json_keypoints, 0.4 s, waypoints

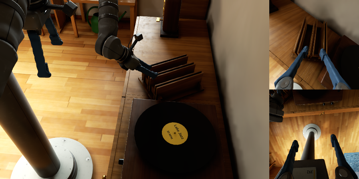R 327 -94 418, 0 0 -100, 9 -100 0, 124. L 606 172 137, 64 28 -71, 49 -87 10, 45. Camera 618 -581 850, -7 67 -74, 99 11 0
{"right": {"points": [327.0, -94.2, 538.5, 320.6, -22.3, 418.5, 333.1, -165.8, 418.4]}, "left": {"points": [528.5, 138.9, 222.8, 621.8, 144.2, 140.7, 590.0, 200.5, 134.0]}}

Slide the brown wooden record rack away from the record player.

{"right": {"points": [327.0, -94.2, 538.5, 320.6, -22.2, 418.6, 333.0, -165.7, 418.3]}, "left": {"points": [568.1, 156.5, 161.3, 658.2, 170.3, 76.9, 626.3, 226.9, 77.0]}}
